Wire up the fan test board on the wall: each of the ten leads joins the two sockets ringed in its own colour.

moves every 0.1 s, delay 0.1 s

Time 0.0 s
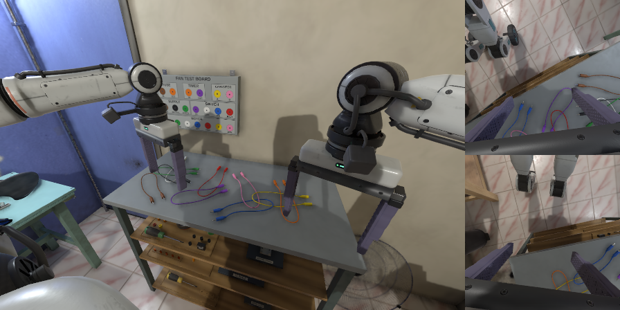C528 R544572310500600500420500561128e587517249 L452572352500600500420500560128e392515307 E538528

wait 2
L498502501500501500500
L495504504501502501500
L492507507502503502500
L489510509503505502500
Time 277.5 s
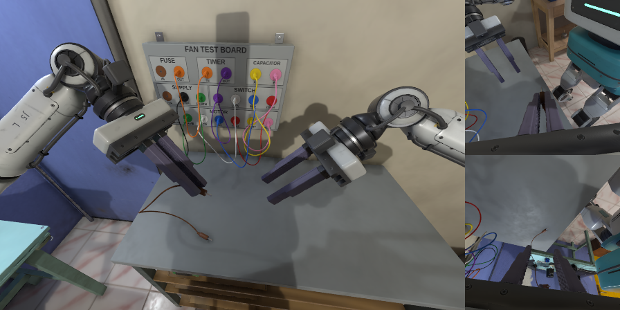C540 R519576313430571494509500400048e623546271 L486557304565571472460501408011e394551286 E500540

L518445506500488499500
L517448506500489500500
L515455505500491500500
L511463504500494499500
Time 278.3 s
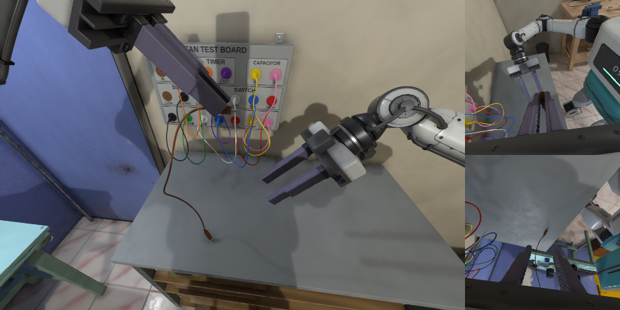C540 R519576313430571494509500400048e623546271 L497521307570570487482500402011e404529294 E500540

L501482501500499500500
L500482500
L500482500
L501480500
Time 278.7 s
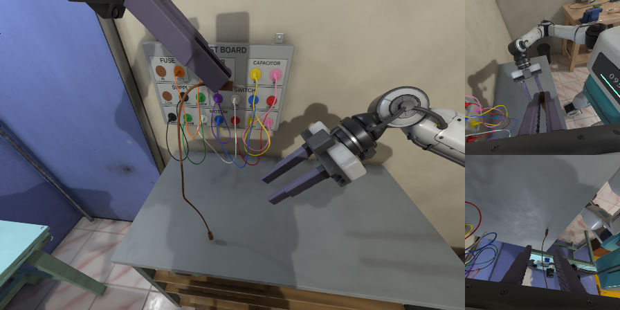C540 R519576313430571494509500400048e623546271 L497513307570571488483500401011e407523294 E500540

L501475500
L500471500
L500474500
L500481500
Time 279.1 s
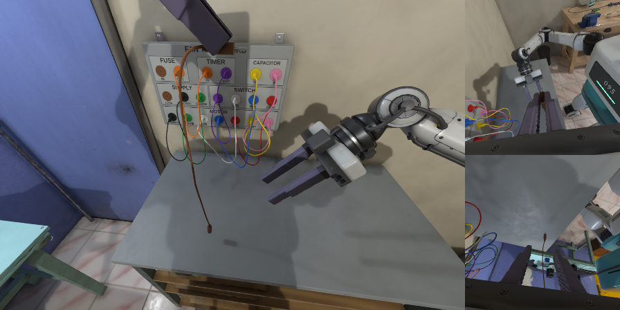C540 R519576313430571494509500400048e623546271 L497502307570571488483500401011e412514294 E500540

L500490500
hold
hold
hold
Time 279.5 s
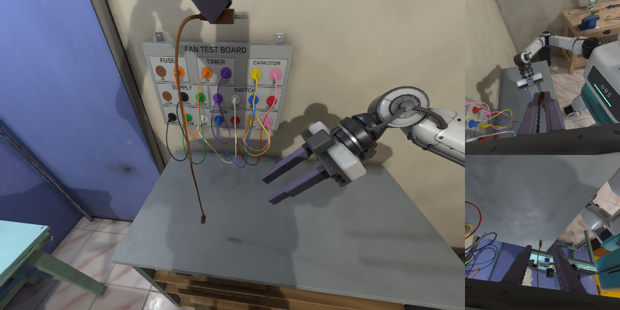C540 R519576313430571494509500400048e623546271 L497498307570571488483500401011e413512294 E500540

hold
hold
hold
hold
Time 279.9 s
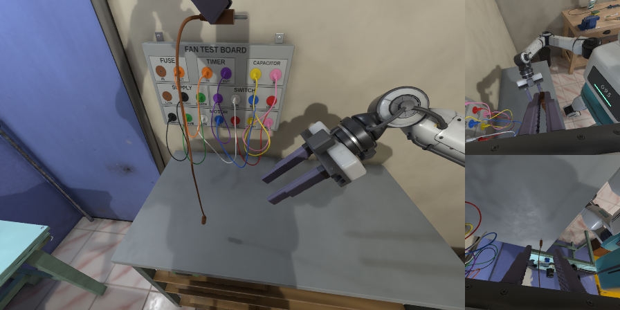C540 R519576313430571494509500400048e623546271 L497498307570571488483500401011e413512294 E500540

hold
hold
hold
hold
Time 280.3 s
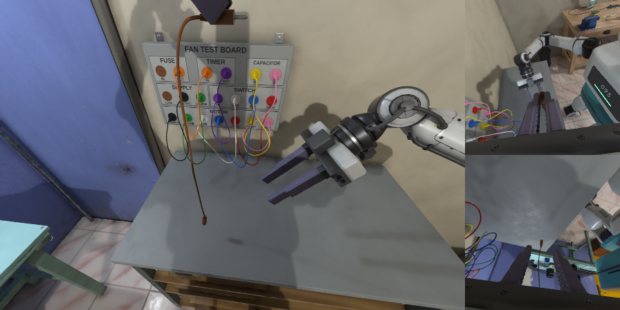C540 R519576313430571494509500400048e623546271 L497498307570571488483500401011e413512294 E500540

hold
hold
hold
R496501494500500501500
R491502487
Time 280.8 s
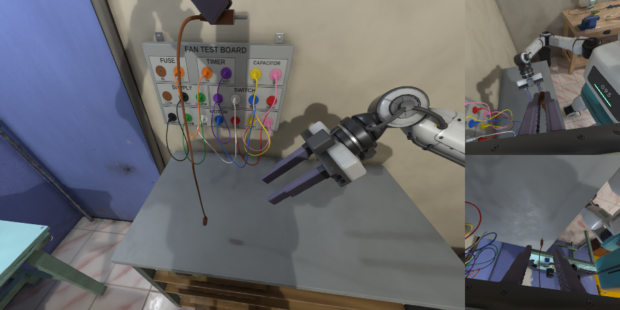C540 R519576313430571494509500400048e623546270 L497498308570571488483500401011e413512294 E500540

R485504480500500502500
R478507475500500503500
R469514473500500504500
R462521477500500505500
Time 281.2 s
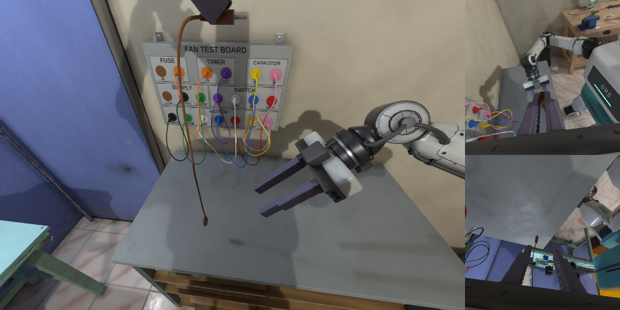C540 R513578305428569494509500400048e623548269 L497498308570571488483500401011e413512294 E500540

R461528493500500506500
R464532510500500506500
R473531519500500505500
R481525522500500504500
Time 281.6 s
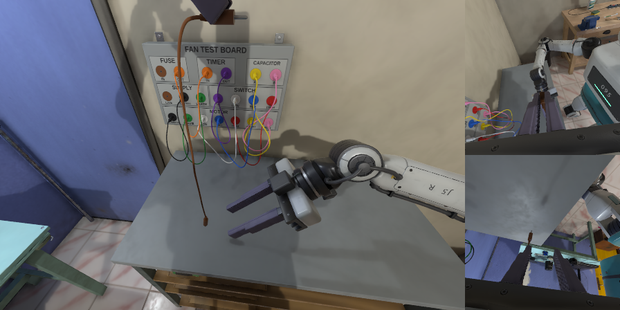C540 R495591303422562493509501400048e614559276 L497498307570571488483500401011e413512294 E500540

R488517519
R493512513500500501500
R497506507
hold
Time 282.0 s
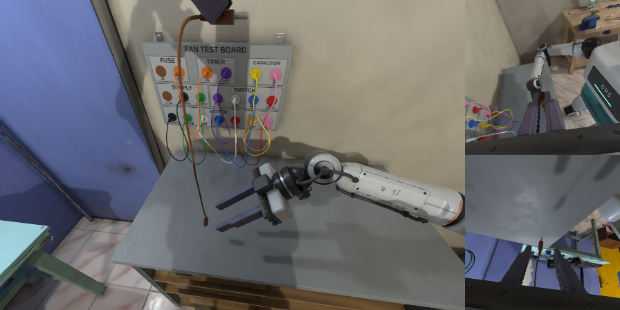C540 R490599309420559493510500400048e610563279 L497498307570571488483500401011e413512294 E500540

hold
hold
R496502500
R491505499
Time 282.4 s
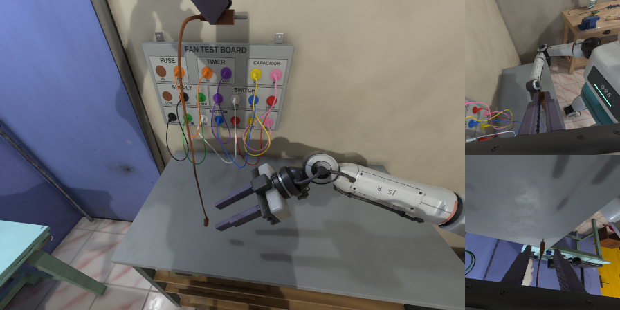C540 R490599310420560493509501400048e610563279 L497498307570571488483500401011e413512294 E500540

R487507497
R485509497499500500500
R487508498
R491507499
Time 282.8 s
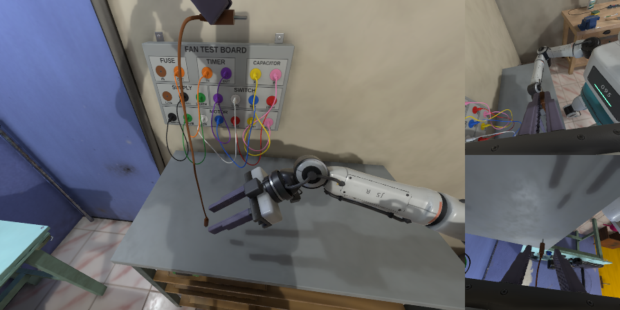C540 R484602309420559492509500400048e605565282 L497498308570571488483500401011e413512294 E500540

R495504499
hold
hold
R501500500500500500460
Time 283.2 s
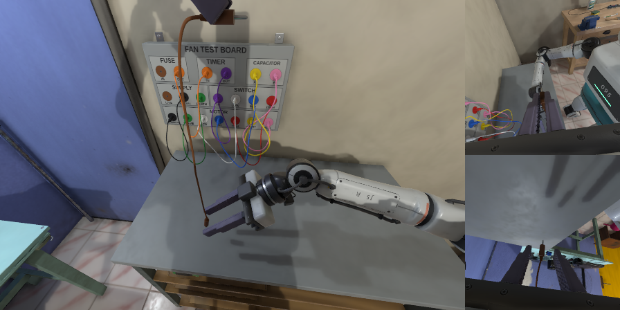C540 R482603308420559492509500400048e604566282 L497498307570571488483500401011e413512294 E500540

R501500501500500500460
R500500500500500500460
hold
hold
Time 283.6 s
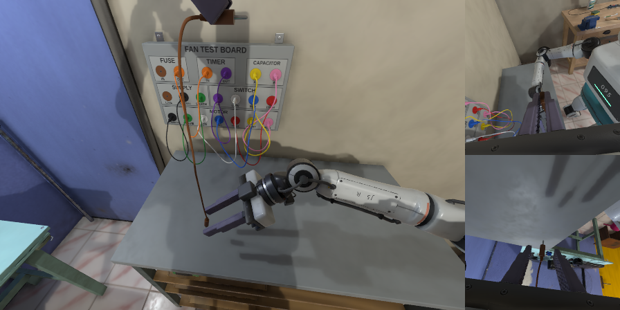C540 R482603308420559492509500400027e604566282 L497498307570571488483500401011e413512294 E500540

R500500500500500500473
hold
hold
hold
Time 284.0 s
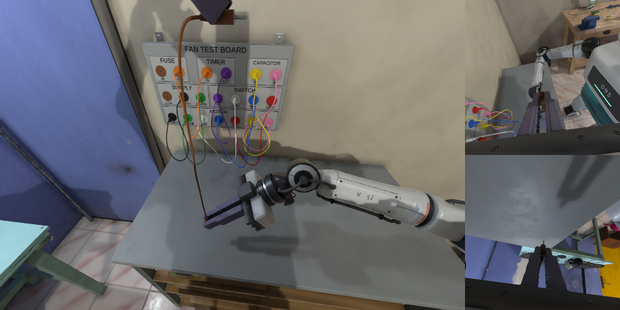C540 R482603308420559492509500400010e604566282 L497498308570571488483500401011e413512294 E500540

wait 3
R499496500502499499500 L496503504499497499500
R498490500505498499500 L492506509497494498500
R496484501509497498500 L486510515495490496500
R494480501512496498500 L481513520494486495500
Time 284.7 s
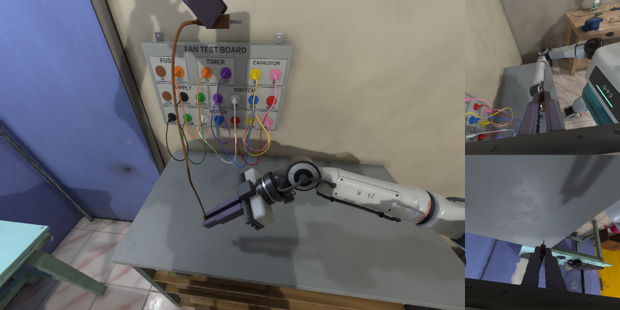C540 R482601309421561494511505401010e604563284 L495500310572569491489498401011e408516293 E500540

R492473501515494497500 L475517525492483494500
R491467502518493497500e492475514 L471520529491480494500
R491465504520493496500 L470521532491479493500
R491463506521494496500 L469522533490479493500
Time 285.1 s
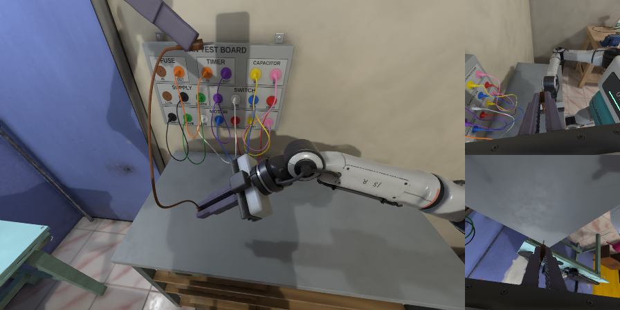C540 R478588309424565503521529406010e601553289 L483508322579561504516485402011e394527287 E500540

R490462509521494496500 L468522533490478493500
R490463512521495496500 L468522533490478493500
R490463515522496497500 L468522532491478493500
R491462518522497497500 L468523533491478493500
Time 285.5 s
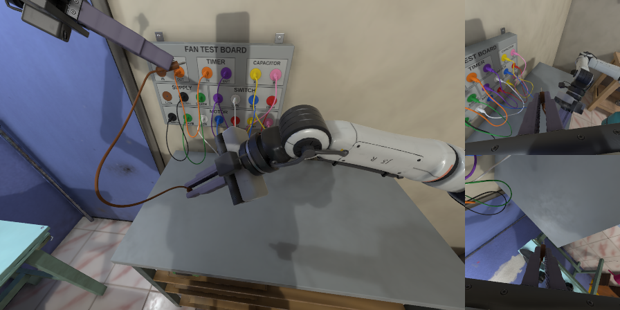C540 R474571314427566518531555423010e595542295 L469518337582554522544467416011e383537278 E500540

R491462521522498497500 L467523533490478493500
R491463523522499497500e488473505 L467523533490478493500
R491464526521500496500 L467523533490478493500e487507482
R492464529521501496500 L466523533490478493500e489503484
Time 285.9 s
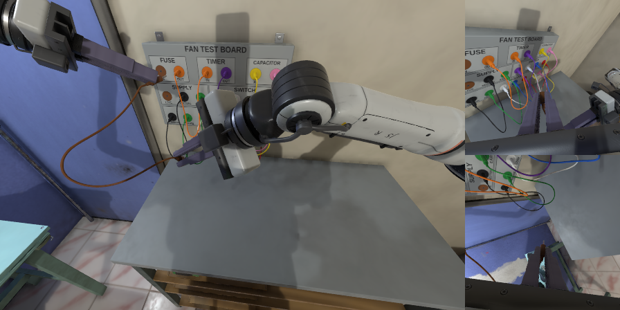C540 R470554323430560538536576446010e589529297 L454527351577550541564450441011e377541270 E500540

R493465531520502497500 L465523532491478493500e491504486
R493467533519503498500 L466525533491478493500e494504491
R493466536519504498500 L469524534491479493500
R494467537518505497500 L474525535491480494500
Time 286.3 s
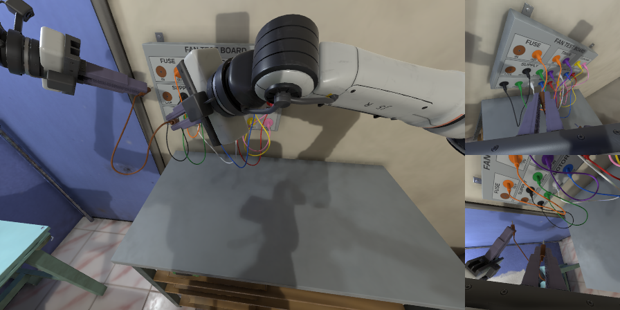C540 R466539337434549557539587470010e583522298 L439538366566549557572436473011e374544266 E500540

R495469538517505497500 L488525535494485496500
R496472537515505498500 L503523533497491497500
R497477532512505499500 L512518527498496499500
R497482526510504499500 L513513520
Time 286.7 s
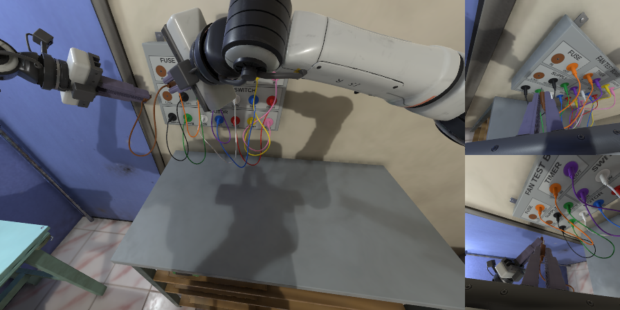C540 R464526354441536572541590488010e576519299 L436549380557550565571430492011e379546272 E500540

R498487518507503499500 L511509514
R499491512505502500500e495495500 L509507511
R499495506 L505504506
L502501502
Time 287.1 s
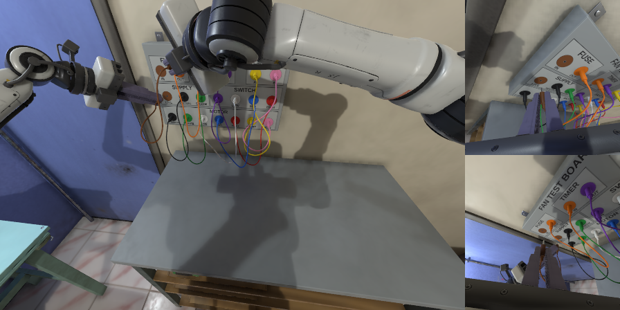C540 R463521361444530577541591495010e574517299 L440553387557551565571430492011e382547276 E500540

hold
hold
L500500505501499499500
L501500510
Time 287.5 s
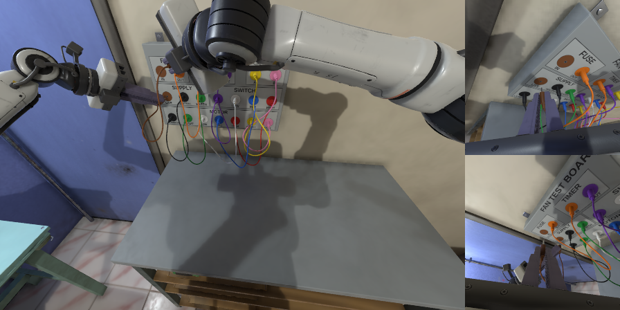C540 R463521361444530577541591495010e574517300 L440553388557550566571430492011e383547276 E500540

L501500510501500499500
L501499509
L501499508
L501500509
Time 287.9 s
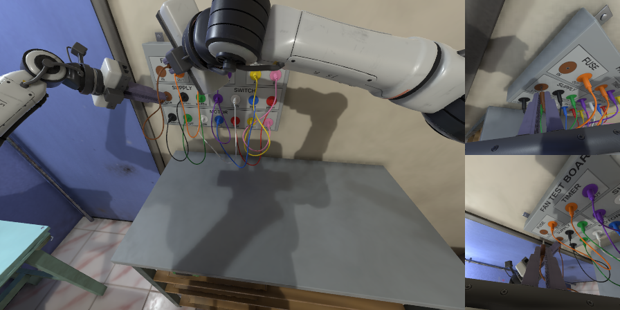C540 R463521361444530577541591495010e574517300 L441553391557549566570429492011e385548279 E500540

L501500510501499500500
L501500512
L501499513
L501500516
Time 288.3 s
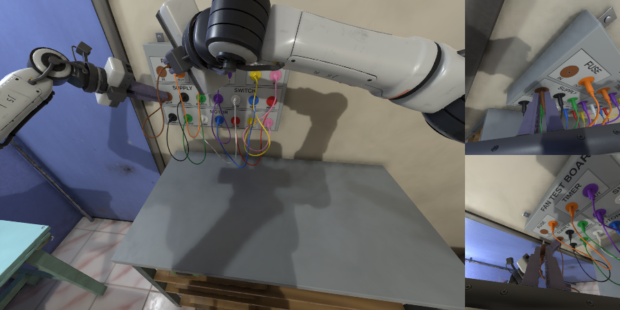C540 R463521361444529577541591495010e574517300 L441553394558550565570429492011e387547282 E500540

L501500516
L500500511
L500500504
L499500498502498499500
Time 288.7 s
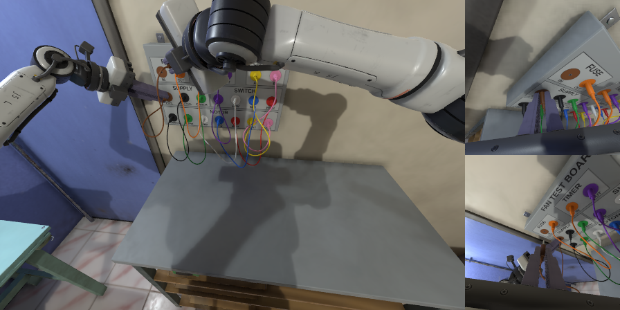C540 R463521361444530577541591495010e574517300 L441553395557550565570429492011e388547283 E500540

L499500497
hold
hold
hold
L499499497500500500515
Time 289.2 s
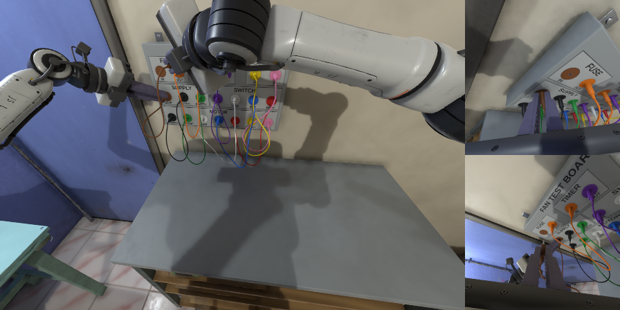C540 R463521361444530577541591495010e574517299 L441553394557549566570429492011e387547281 E500540

L500499497
hold
hold
hold
L499500499
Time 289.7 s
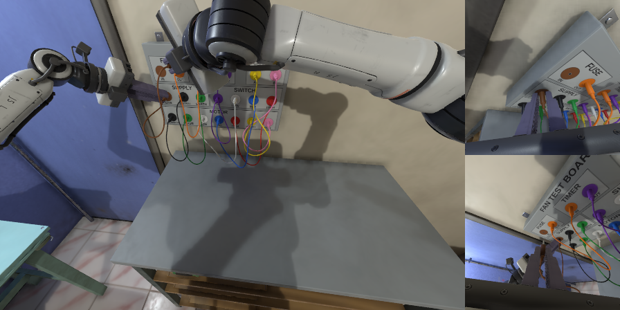C540 R463521361444530577541591495010e574517300 L441553394557548566570429492026e387547281 E500540

R498501502 L498500499
R493505506 L495497494
R486509512 L491492488
R476513519 L485488481
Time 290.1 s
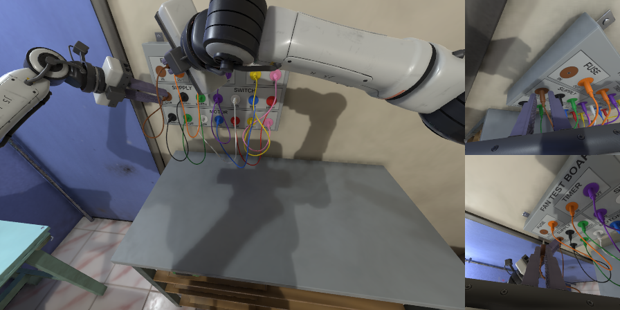C540 R461523363444530577541591495010e570519300 L440552392557549566570429492026e384547279 E500540

R470516526 L481485474
R468517532 L478483466
R472516534e463508501 L477483462499501500474
R478512529 L478485464
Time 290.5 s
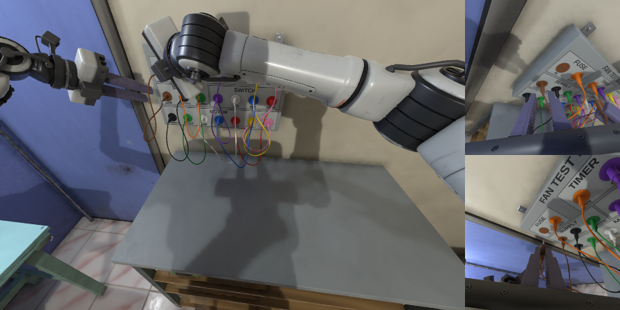C540 R448530375444530577542591495010e555523302 L431545379557548567570429492026e375545267 E500540

R485508524 L482489470500500500500
R489506519 L487493478
R492505514 L491496486
R495502507 L495498493
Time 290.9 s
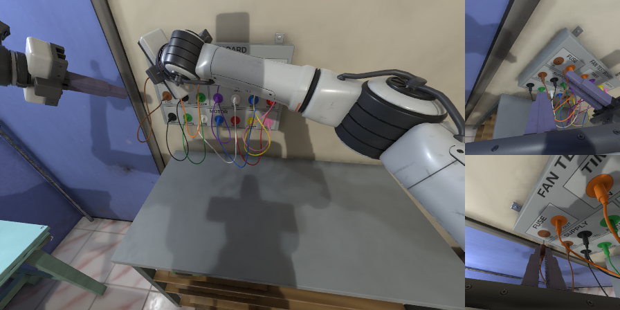C540 R441533385444530577541591495010e545525301 L424540368557549567570429492000e369543258 E500540

R499500502
hold
hold
hold
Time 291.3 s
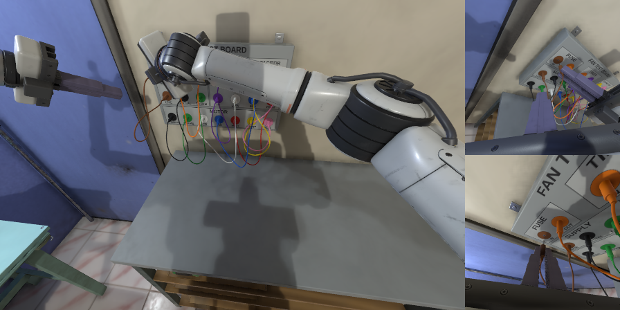C540 R441533386444530577541591495010e545525301 L423540366557549566570429492000e369543257 E500540

hold
hold
hold
hold
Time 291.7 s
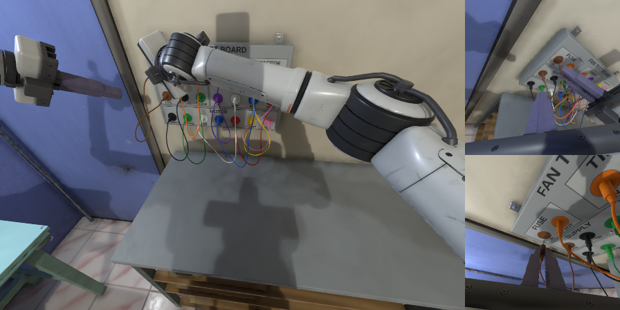C540 R441533386444530577541591495010e545525301 L423540366557549566570429492000e369543257 E500540

hold
R500500504501500499500
R500501508
R500501508
R502500508
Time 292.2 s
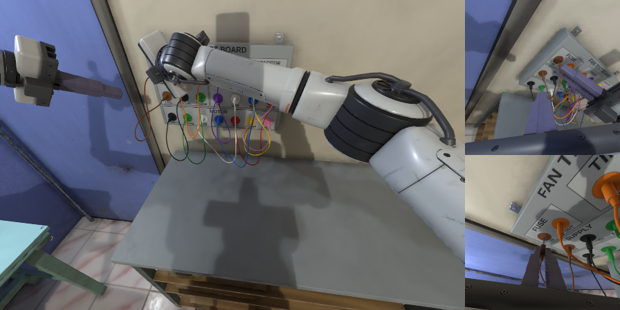C540 R441533389444530577542591496010e543525300 L423540366557549566570429492000e369543257 E500540

R501500508
R501500509
R501500510
R503500513501501500500
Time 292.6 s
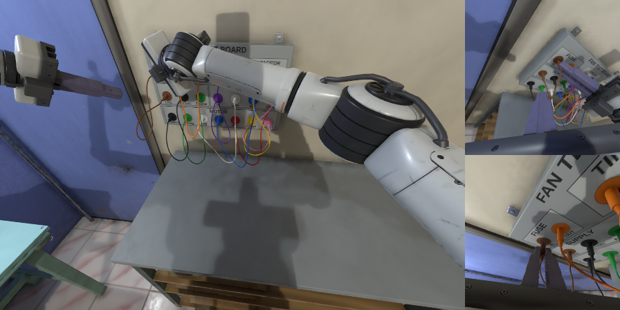C540 R441533392444530577542591496010e541525300 L423540366557549566570429492000e369543258 E500540

R503500515
R504500517
R504500518502502500500
R504500516
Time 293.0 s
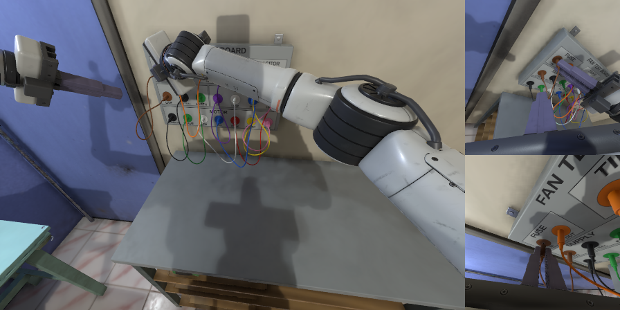C539 R440534393443531576543590495011e539526301 L423540367557549566570429492000e369543258 E500540

R504500510502502500500
R503500503
R502499502
R502500502501501500500
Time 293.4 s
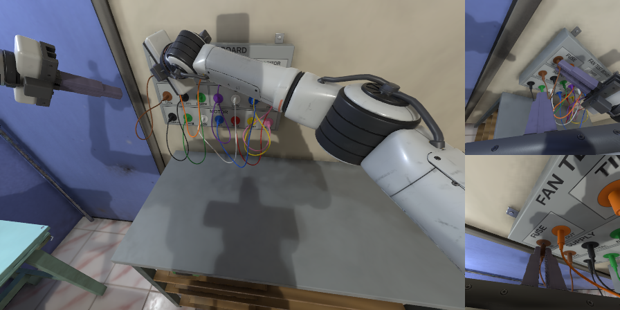C540 R441533392443530577543590496010e541525300 L423540366557549566570429492000e369543257 E500540

hold
hold
R504500502
R506499501
hold
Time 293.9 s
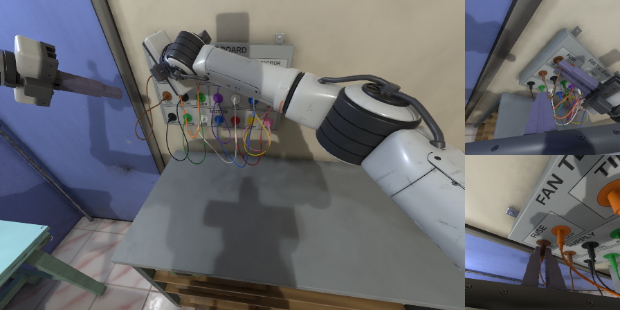C540 R441533392443530577542591496010e542526300 L423540366557549566570429492000e370543257 E500540

hold
hold
R506499500
hold
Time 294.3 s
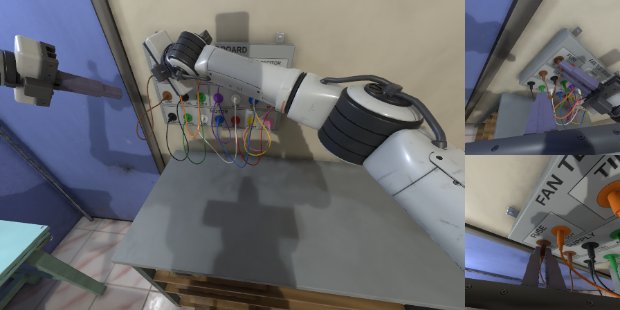C540 R441533392443530576542591497010e542526300 L423540366557549566570429492000e370543257 E500540

R506499500
hold
L501500500
hold
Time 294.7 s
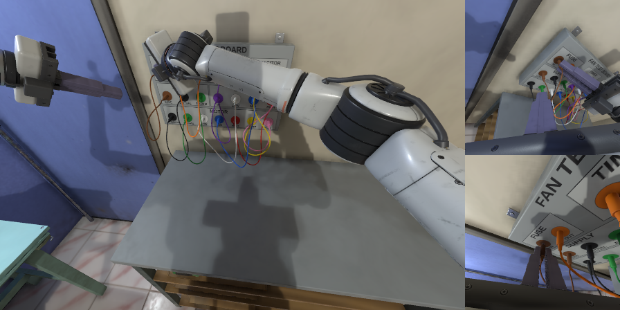C540 R442533392443529577542591497010e543526300 L423540366557549566570429492000e370543257 E500540

hold
R503500501
R501501501
R501501504
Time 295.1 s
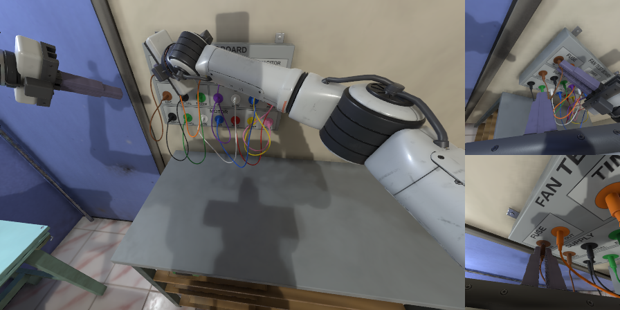C540 R442533392443529577542591497010e542526300 L423540366557549566570429492000e369543257 E500540

R502501508500502500500
R503501514
R504501519501502500500
R505501519
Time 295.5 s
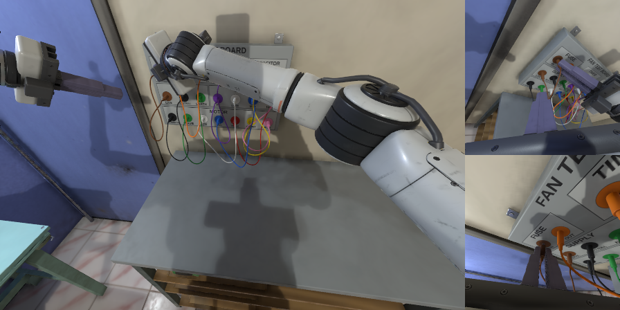C540 R441533394444530577542590495010e539526300 L423540367557549566570429492000e369543258 E500540

R504500513
R503500505501501500500e503496500
R501500498
R501500496
